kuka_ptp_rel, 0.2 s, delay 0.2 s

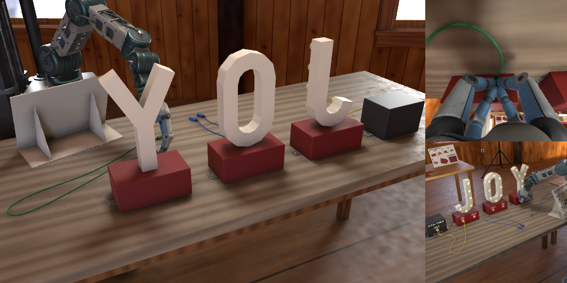R joints 78 -33 39 86 24 27 -23, 403 -635 60, 5 -55 -84, 79 -50 37, 5, tips 0 -14 155, 16 0 156, 0 10 157, -8 0 157. Torso joints 535. Base. Camera 412 -1600 599, 13 87 -47, 99 -17 -3

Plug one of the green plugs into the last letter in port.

PTP_REL {A1 -0.09, A2 0.32, A3 0.24, A4 -0.58, A5 -0.07, A6 0.25, A7 -0.28}
GRIP(0.0)
